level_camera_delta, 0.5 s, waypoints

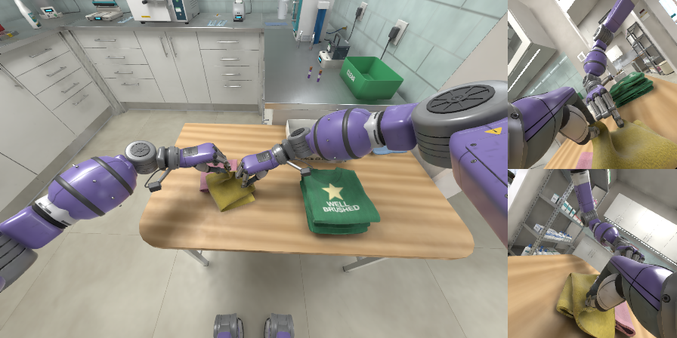R -31 464 303, -43 90 -11, -87 -44 -22, 0, tips 14 39 125, 18 50 125, 6 44 74, -10 40 65. L -90 420 331, 58 80 15, -77 60 -21, 0, tips 15 -40 123, 16 -55 124, 7 -45 63, -10 -43 56. Base. Head 0 52. Camera 1309, 0 78 62, 100 0 0

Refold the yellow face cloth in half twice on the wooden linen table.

R504509496503507486500t502518495i502488495m500500495r500500494 L510507500501500498500t501492497i502507497m500500500r500500500 B500500500
